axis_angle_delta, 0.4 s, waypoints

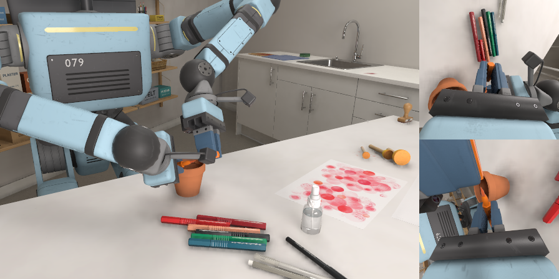R 654 4 999, -55 63 -54, 59 -16 -79, 11. L 708 62 1036, 59 -17 -79, 42 -77 48, 13. Camera 1265 -285 1301, -80 50 -34, 52 85 1

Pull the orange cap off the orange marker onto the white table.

right position: -2.0 2.8 4.9; rotation: 0.47 -0.87 0.11 23.6; gripper: 0.0
left position: -4.2 7.9 -1.7; rotation: -0.08 0.65 0.75 23.3; gripper: 0.0
